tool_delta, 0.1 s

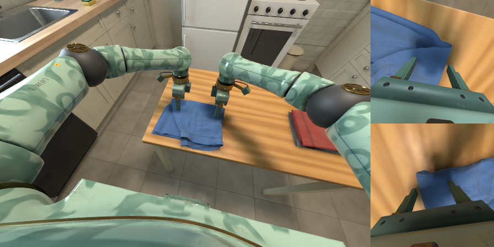R 154 468 378, -2 99 -11, -21 -11 -97, 78. L -24 468 419, -3 100 -10, 21 10 97, 78. Base. Camera 500, 0 85 53, 100 0 0

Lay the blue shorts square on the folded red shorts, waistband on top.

R500498509500500500500 L500500509500500500500 B500500500
